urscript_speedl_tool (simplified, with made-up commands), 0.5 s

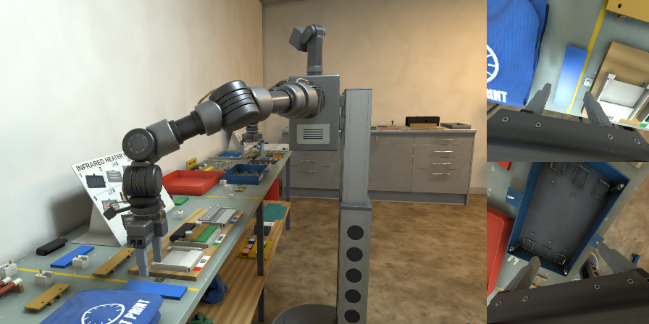R 44 314 1903, 0 100 0, 89 0 46, 110. L -233 388 757, 1 100 0, 20 -1 98, 63. Base. Camera 461, 0 18 98, 100 2 0

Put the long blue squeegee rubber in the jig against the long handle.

right: speedl(in_tool([0.000, 0.000, 0.000, 0.00, 0.00, 0.00]), a=5)
right: rq_move(0)
left: speedl(in_tool([0.000, -0.001, 0.017, 0.00, 0.01, 0.03]), a=5)
left: rq_move(110)
set_base([0.000, 0.000, 0.000])
